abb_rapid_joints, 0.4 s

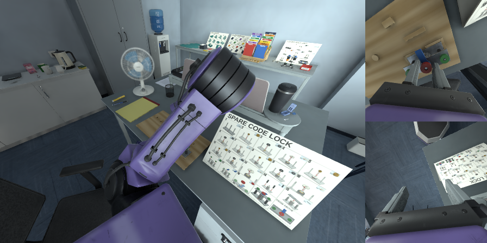R joints 152 27 59 75 12 -136 92, 461 -165 461, 0 0 -100, 0 100 0, 94. L joints 141 -11 -46 127 68 -51 89, 336 445 91, 0 0 -100, -43 -90 0, 34. Torso joints 654. Base. Head 56 42. Camera 97 69 627, 42 62 -67, 83 -56 0
T_ROB_R: MoveAbsJ [151.8,26.8,58.9,75.2,11.7,-136.4,92.1], vmax, fine, tool0;
T_ROB_R: g_MoveTo 94.0;
T_ROB_L: MoveAbsJ [140.6,-11.5,-46.0,127.2,67.6,-51.2,88.5], vmax, fine, tool0;
T_ROB_L: g_MoveTo 34.0;
Set_torso [653.9];
Set_base [0.0,0.0,0.0];
Set_head [56.1,41.9];

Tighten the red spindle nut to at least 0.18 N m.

T_ROB_R: MoveAbsJ [151.8,26.8,58.9,75.3,11.6,-136.4,92.1], vmax, fine, tool0;
T_ROB_L: MoveAbsJ [140.9,-11.2,-45.9,127.2,67.2,-50.9,88.5], vmax, fine, tool0;
T_ROB_L: g_MoveTo 0.0;
